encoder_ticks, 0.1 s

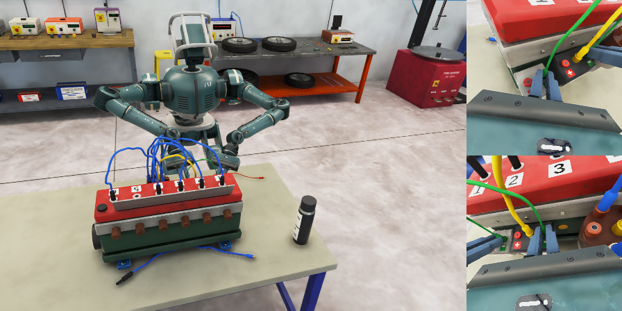R joints 111 36 -125 109 32 -49 100, 599 -127 169, 82 14 -55, 14 -99 -4, 9. L joints 88 30 -98 96 46 -36 54, 600 0 148, 65 -51 -57, -60 -80 3, 9. Torso joints 231. Base. Camera 1606 -260 954, -80 25 -54, 27 96 5
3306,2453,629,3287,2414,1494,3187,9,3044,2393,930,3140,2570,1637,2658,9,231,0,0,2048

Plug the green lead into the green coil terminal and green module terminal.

3301,2455,631,3287,2403,1493,3193,20,3037,2394,933,3142,2553,1640,2665,20,231,0,0,2048
